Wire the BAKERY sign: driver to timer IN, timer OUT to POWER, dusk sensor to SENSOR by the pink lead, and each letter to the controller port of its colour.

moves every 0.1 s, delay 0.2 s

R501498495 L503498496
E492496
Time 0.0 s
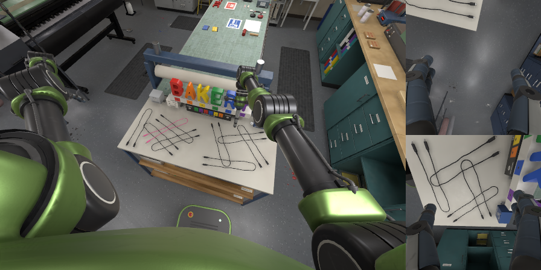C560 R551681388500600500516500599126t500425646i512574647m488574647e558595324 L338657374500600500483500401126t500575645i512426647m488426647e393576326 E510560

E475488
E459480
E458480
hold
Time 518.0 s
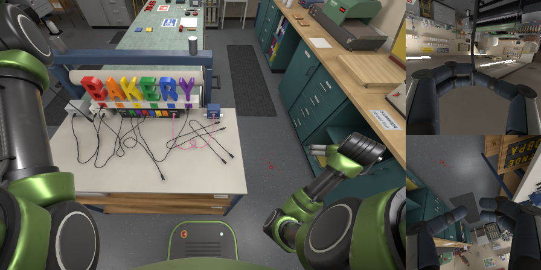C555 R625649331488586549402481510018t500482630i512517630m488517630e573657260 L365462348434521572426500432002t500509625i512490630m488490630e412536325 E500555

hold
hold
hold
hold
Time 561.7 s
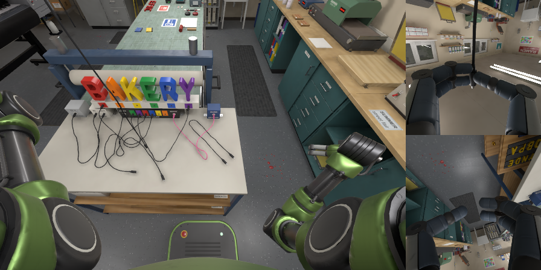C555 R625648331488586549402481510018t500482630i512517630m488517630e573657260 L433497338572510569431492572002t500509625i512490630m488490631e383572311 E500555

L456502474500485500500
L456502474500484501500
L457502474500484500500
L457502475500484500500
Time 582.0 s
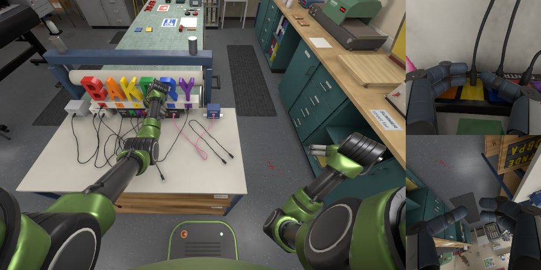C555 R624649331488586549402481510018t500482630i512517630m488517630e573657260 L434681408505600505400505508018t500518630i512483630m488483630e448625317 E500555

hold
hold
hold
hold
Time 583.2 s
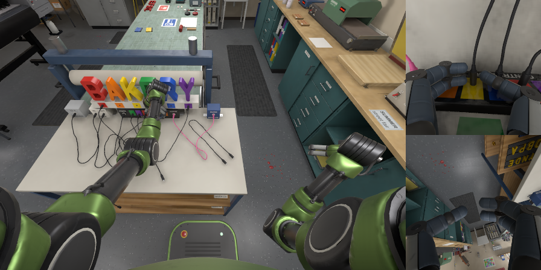C555 R624649331488586549402481510018t500482630i512517630m488517630e573657259 L434679407505600505400505508018t500518630i512483630m488483630e448625317 E500555

L478481441500505500500
L473485432499506501500
L469489427499507501500
L467491426499507501500
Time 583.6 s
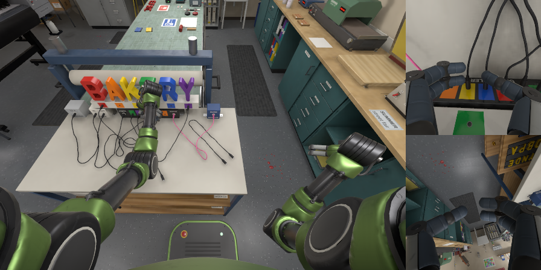C555 R624649331488586549402481510018t500482630i512517630m488517630e573657260 L429672395505600505401504512024t500521630i512480630m488480631e447635308 E500555

L467493425499506501500
L467495426499506501500
L467496425498506502500
L466497426498507502500
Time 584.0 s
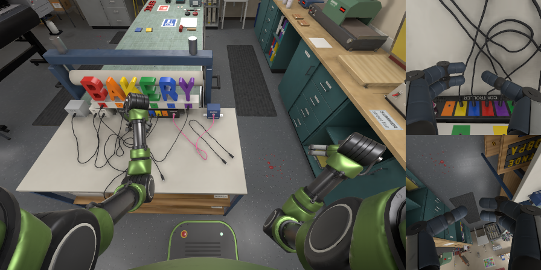C555 R624649331488586549402481510018t500482630i512517630m488517630e573657260 L419670372504600505402503519024t500521630i512480630m488480631e444647290 E500555

L466498426498507502500
L466499426499506501500
L466501426499506501500
L466502427499506501500
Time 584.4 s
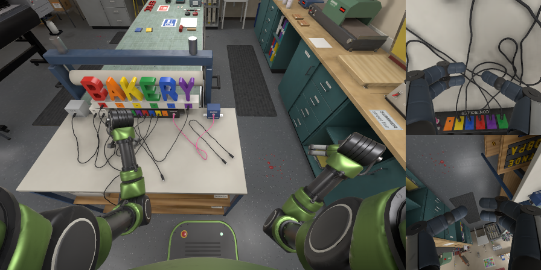C555 R624649331488586549402481510018t500482630i512517630m488517630e573657260 L409669349503600503403502526024t500521630i512480630m488480631e442655272 E500555

L467504428499507502500
L468506431499507502500
L474509442499506502500
L480511456499505501500
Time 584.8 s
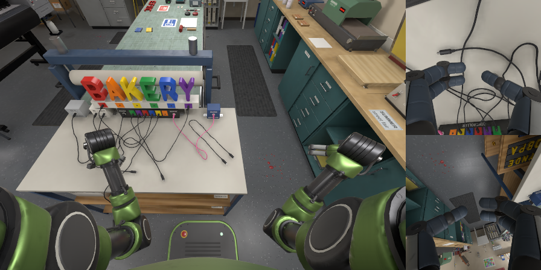C555 R625649331488586549402481510018t500482630i512517630m488517630e573657260 L399670326502600502405501532024t500521630i512480630m488480631e444659254 E500555

L488510474
L494506487
hold
hold
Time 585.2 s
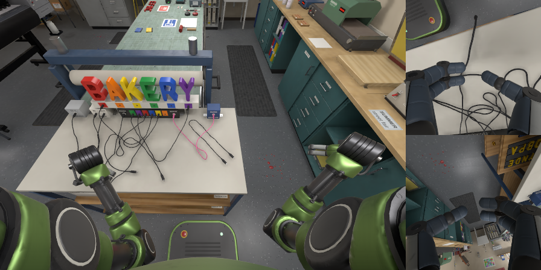C555 R624649332488586549402481510018t500482630i512517630m488517630e573657260 L392673313501600502407501537024t500521630i512480630m488480631e449660243 E500555

hold
L499507489500502500500
L498514481500504501500
L498522476500504501500
L498524479500504501500
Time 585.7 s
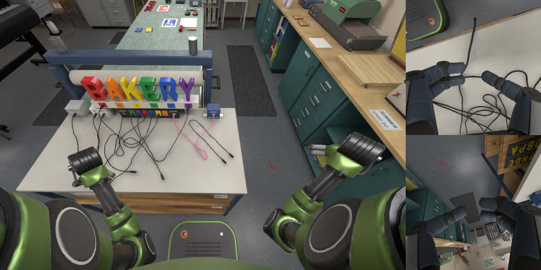C555 R625649331488586549402481510018t500482630i512517630m488517630e573657260 L392674312501600501407500538024t500521630i512480630m488480631e450660242 E500555

L499518485
hold
hold
hold
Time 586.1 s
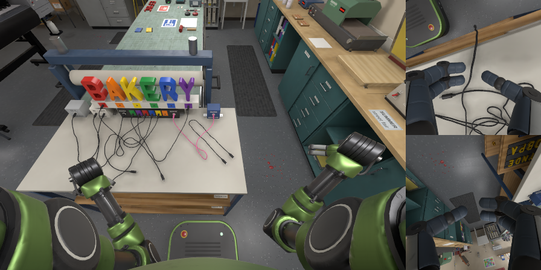C555 R624649332488586549402481510018t500482630i512517630m488517630e573657260 L392680305500600501409500542024t500521630i512480630m488480631e456659235 E500555

hold
L500500499
L500501499501501500500t500496500i500504500m500504500
L500507500501505499500t500497498i500502499m500502499
L499513500501508499500t500492496i500506498m500506498
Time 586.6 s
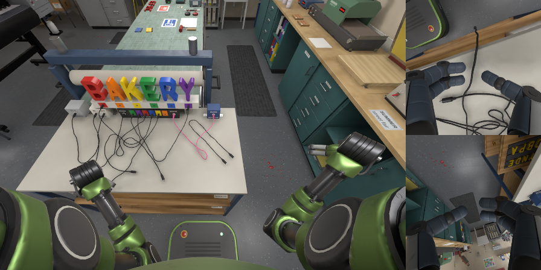C555 R624649332488586549402481510018t500482630i512517630m488517630e573657260 L392681305500600501409500542024t500521630i512480630m488480631e457659234 E500555

L499517500501508499500t500498499i500501500m500501500
L499518499t500493497i500505498m500505498
L500515499500503500500t500502502i500499501m500499501
L500512499t500497499i500503499m500503499
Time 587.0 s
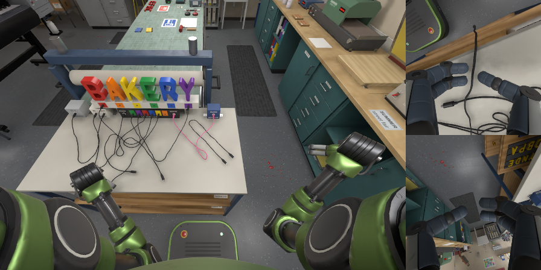C555 R624649332488586549402481510018t500482630i512517630m488517630e573657260 L391685305501600502413500549014t500515627i512484630m488484630e458659233 E500555

L500507500t500503503i500499502m500499502
L500505499
hold
Lt500502501
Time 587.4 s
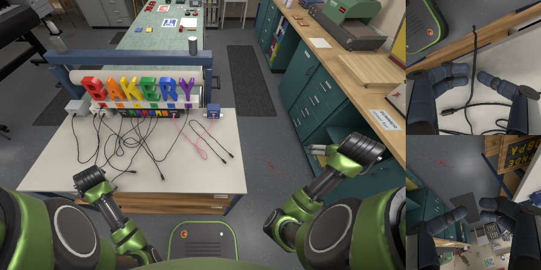C555 R624649332488586549402481510018t500482630i512517630m488517630e573657260 L391689305501600502414500550012t500514628i512486630m488485630e459658232 E500555

Lt500503501
Lt500496501i500505500m500505500
Lt500497501
Lt500496501i500505500m500505500
Lt500496501i500505500m500506500
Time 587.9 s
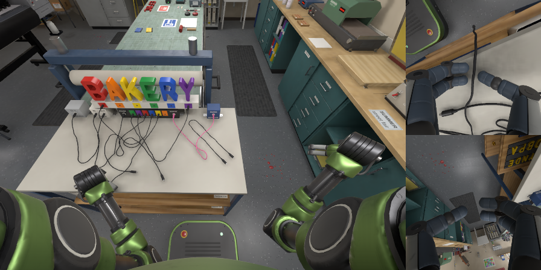C555 R624649332488586549402481510018t500482630i512517630m488517630e573657260 L391689305501600502414500550012t500515628i512486631m488485631e459658232 E500555

Lt500496501i500505500m500505500
Lt500496501i500505500m500506500
Lt500496501i500506500m500506500
Lt500500501i500506499m500506499
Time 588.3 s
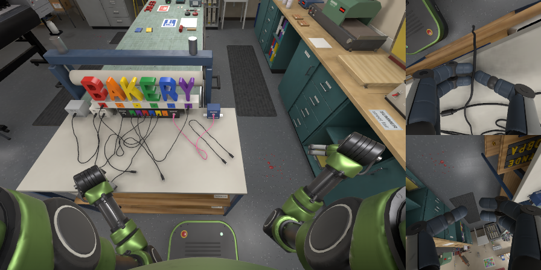C555 R624649332488586549402481510018t500482630i512517630m488517630e573657260 L391689305501600502414500550001t500509629i512491631m488492631e459658232 E500555

Lt500499500i500502499m500502499
Lt500493496i500506496m500506496
Lt500487491i500511493m500511493
Lt500483487i500514490m500514490
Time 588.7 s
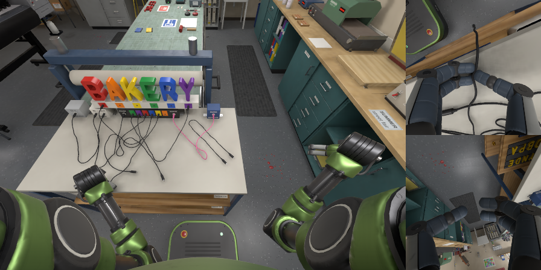C555 R624649332488586549402481510018t500482630i512517630m488517630e573657260 L391689305501600502414500550000t500509630i512494632m488495632e459658232 E500555

Li500513491
Lt500487491i500512493m500511493
hold
hold
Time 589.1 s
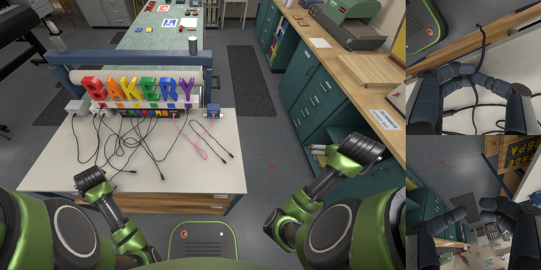C555 R624649332488586549402481510018t500482630i512517630m488517630e573657260 L392689305501600502414500550000t500504626i512496629m488499629e459658232 E500555

Lm500508494
L499498500
hold
hold
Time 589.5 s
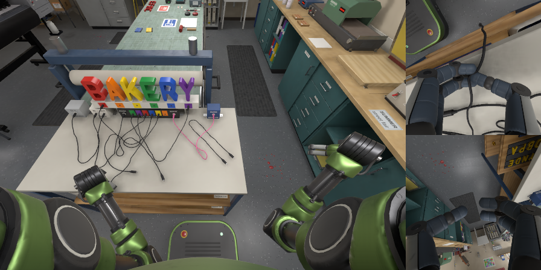C555 R624649332488586549402481510018t500482630i512517630m488517630e573657260 L392690305501600502414500550000t500504626i512496629m488500629e459658232 E500555

L500499499
hold
hold
hold
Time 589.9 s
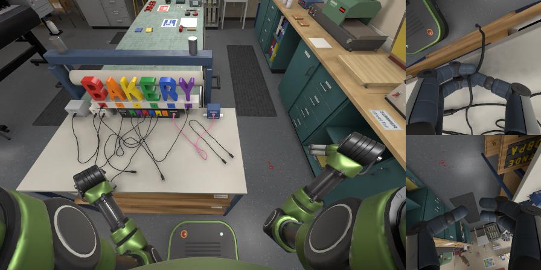C555 R624649332488586549402481510018t500482630i512517630m488517630e573657260 L391689305501600502414500550000t500503626i512496629m488500629e459658232 E500555

hold
hold
hold
L499495500500498500500
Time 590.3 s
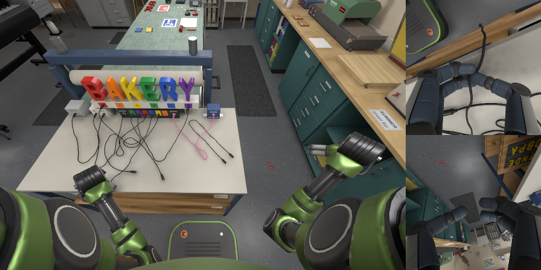C555 R624649332488586549402481510018t500482630i512517630m488517630e573657260 L391689305501600502414500550000t500503626i512496629m488500629e459658232 E500555

L499491500500497500500
L499486501501495500500
L499484501501494500500
L498480502500493500500
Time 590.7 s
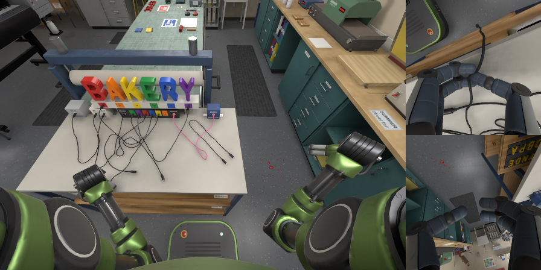C555 R624649332488586549402481510018t500482630i512517630m488517630e573657260 L391688305501600502413500549000t500503626i512496629m488500629e459658232 E500555

L498477503500492500500
L497474505500492500500
L497471506500492500500
L496467508500493500500
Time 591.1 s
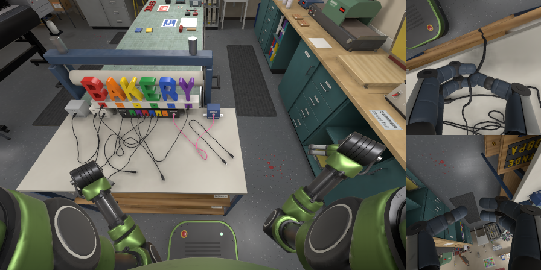C555 R624649332488586549402481510018t500482630i512517630m488517630e573657260 L391682306501600502410500543000t500503626i512496629m488500629e456659235 E500555

L495464510500494500500
L494462513500495500500
L494462514500495499500
L494462515500495499500
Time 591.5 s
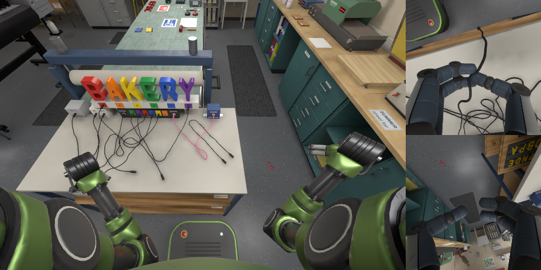C555 R624649332488586549402481510018t500482630i512517630m488517630e573657260 L390673308500600502406500535000t500503626i512496629m488500628e451660241 E500555

L494462515500494500500
L493463517500495500500
L492464519500495500500
L491466521500496500500
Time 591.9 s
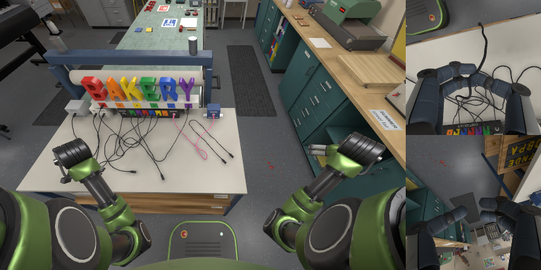C555 R625649331488586549402481510018t500482630i512517630m488517630e573657260 L388661313501600502405500530000t500503626i512496629m488500629e443659252 E500555

L490467523500496500500
L489469524500497501500
L489470524501498502500
L490472523502499503500
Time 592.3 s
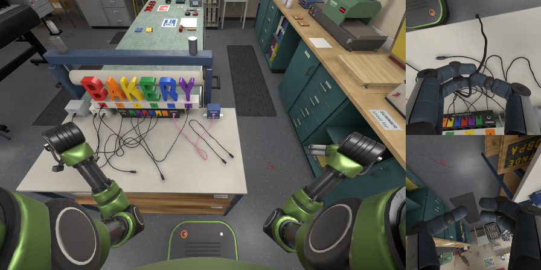C555 R625649331488586549402481510018t500482630i512517630m488517630e573657260 L385650320501600502403500525000t500503626i512496629m488500629e435656264 E500555

L491474521503499504500
L494482514
hold
L499496502
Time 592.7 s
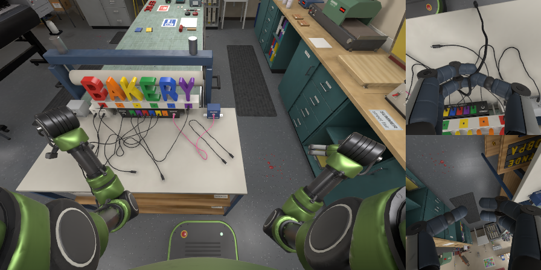C555 R625649331488586549402481510018t500482630i512517630m488517630e573657260 L382641327498600504403497523000t500503626i512496629m488500628e429652275 E500555

hold
hold
hold
hold
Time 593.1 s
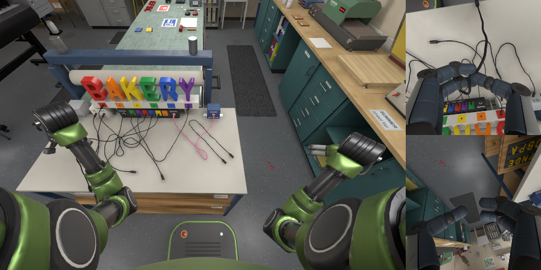C555 R625649331488586549402481510018t500482630i512517630m488517630e573657260 L381639329496600505403495523000t500503626i512496629m488500628e428651277 E500555

hold
L491502506500499499500
L481504513499498499500
L470507521498497498500
L465509525498496497500
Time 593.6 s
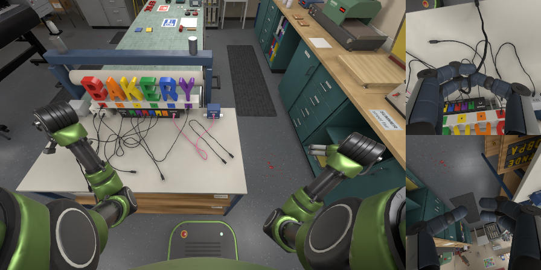C555 R625649331488586549402481510018t500482630i512517630m488517630e573657260 L381639330496600505403495523000t500503626i512496629m488500629e428651277 E500555

L462512527499496497500
L462514527499496498500
L462516527
L463518527500497500500
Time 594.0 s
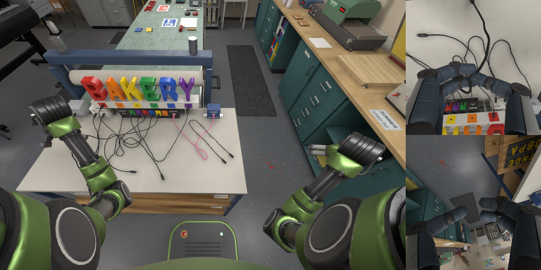C555 R625649331488586549402481510018t500482630i512517630m488517630e573657260 L371642337499600502402499519000t500503626i512496629m488500628e423647282 E500555

L465520526
L466523526501497500500
L467525525501497501500
L469528525501496501500
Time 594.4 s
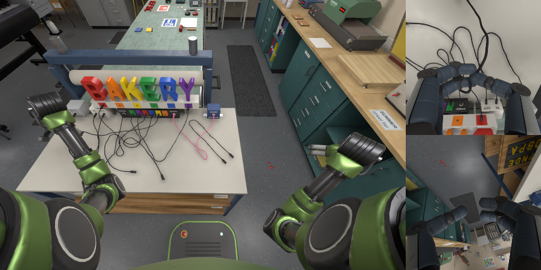C555 R625649331488586549402481510018t500482630i512517630m488517630e573657260 L359647346501600501401500516000t500503626i512496629m488500628e417643287 E500555

L471531524501496501500
L474534522501496500500
L477537520
L480539517500498501500
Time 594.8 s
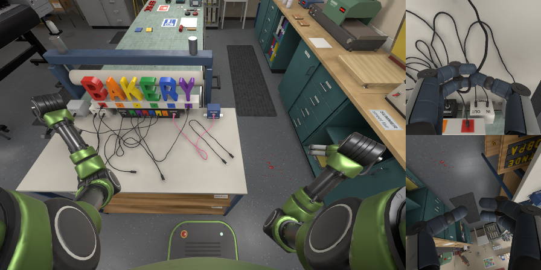C555 R625649331488586549402481510018t500482630i512517630m488517630e573657260 L349656354500600502401500512000t500503626i512496629m488500628e413639290 E500555

L485539514
L489535510
L494524506
L497513503501500500500
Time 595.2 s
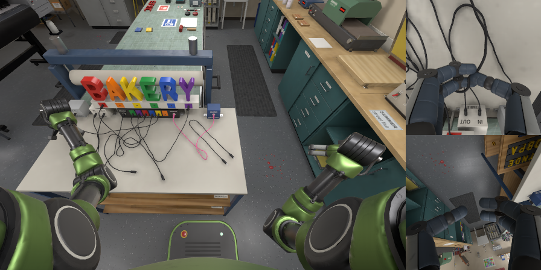C555 R625648331488586549402481510018t500482630i512517630m488517630e573657260 L342668360500600501400500509000t500503626i512496629m488500628e410636292 E500555

hold
hold
hold
hold
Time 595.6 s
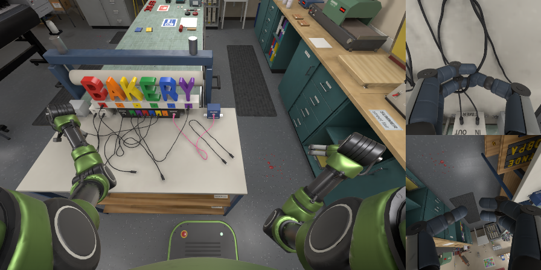C555 R625649331488586549402481510018t500482630i512517630m488517630e573657260 L340675362500600502400500509000t500503626i512496629m488500628e410636293 E500555

hold
hold
L501498499
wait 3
L501505499
L501512499
L501518498
L500519499
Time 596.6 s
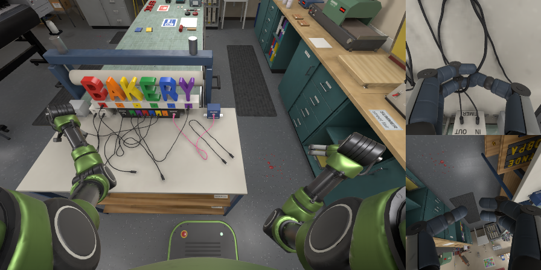C555 R625649331488586549402481510018t500482630i512517630m488517630e573657260 L340675362500600502400500509000t500503626i512496629m488500628e410636293 E500555

L500514499t500496496i500505496m500502497
L500507499t500507502i500494500m500490501
Lt500516504i500486502m500484502
Lt500517504i500484502m500482502
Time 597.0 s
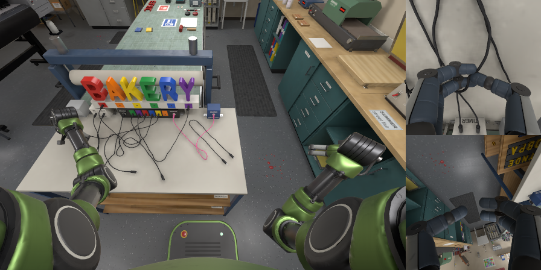C555 R625649331488586549402481510018t500482630i512517630m488517630e573657260 L340681362500600502400500509000t500503626i512496629m488499628e411637292 E500555

Lt500515503i500487501
Lt500506501i500494500m500494500
Lt500501500i500499500
L501498499t500502500i500498500m500497500
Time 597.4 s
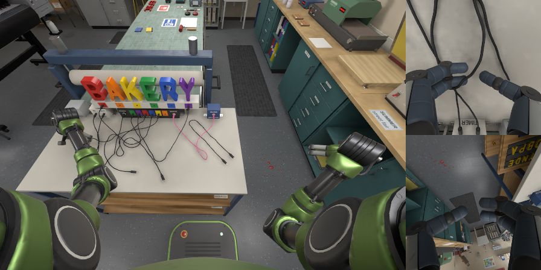C555 R625649331488586549402481510018t500482630i512517630m488517630e573657260 L340681362500600502400500509020t500519629i512482630m488482630e411637292 E500555

L501492499
L500484499t500502500
L500478499
L500475499
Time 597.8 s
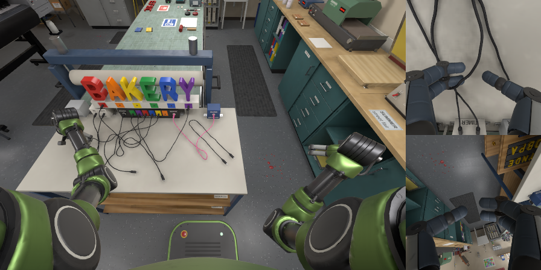C555 R625649331488587549402481510018t500482630i512517630m488517630e573657260 L340681362500600502400500509026t500523629i512479630m488479630e411637292 E500555

L500475499
L501477499
L501483499
hold
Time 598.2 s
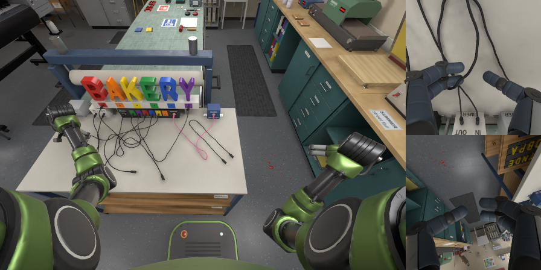C555 R625649331488586549402481510018t500482630i512517630m488517630e573657260 L340674362500600502400500509028t500523629i512478630m488478630e410636293 E500555

hold
hold
hold
L502502499t500504500i500495500m500496500
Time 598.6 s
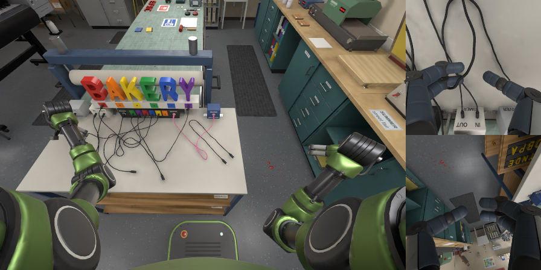C555 R625649331488586549402481510018t500482630i512517630m488517630e573657260 L340670362500600502400500509028t500523629i512478630m488478630e410635293 E500555

L504505499t500513504i500487504m500487504
L506509499t500520514i500479515m500480515
L507510499t500514514i500485514m500485514
L507510499
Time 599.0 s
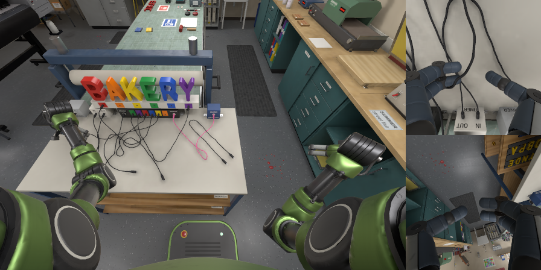C555 R625648331488586549402481510018t500482630i512517630m488517630e573657260 L341671362500600502400500509042t500531632i512471633m488471633e410636293 E500555

L506508499t500504505i500496504m500496504
L504506499
Lt500503501
hold
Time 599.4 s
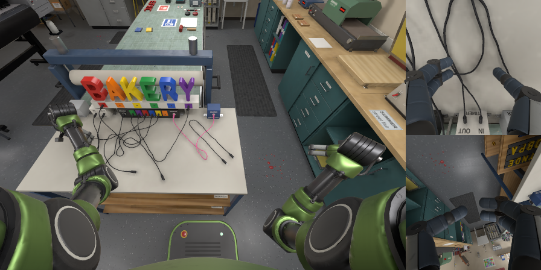C555 R625649331488586549402481510018t500482630i512517630m488517630e573657260 L343674362500600502400500509069t500543645i512457646m488457646e411637292 E500555

hold
L501499499
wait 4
L509496497503494499500t500492489i500509489m500508489
L521494496507487498500t500488484i500512484m500512484
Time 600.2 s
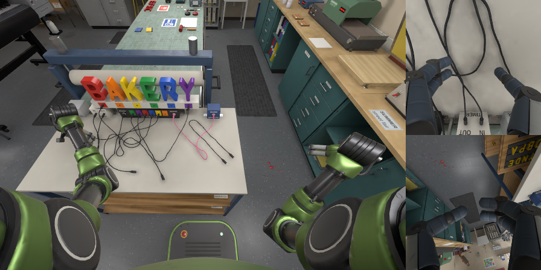C555 R625649331488586549402481510018t500482630i512517630m488517630e573657260 L343675362500600502400500509072t500545645i512456647m488456647e412638292 E500555

L539492493512477495500t500488486i500511486m500511486
L553492491517469493500t500489492i500510492m500510492
L564494488519463491500t500499500i500500499m500500499
L569495487520461489500t500491496i500507497m500507497
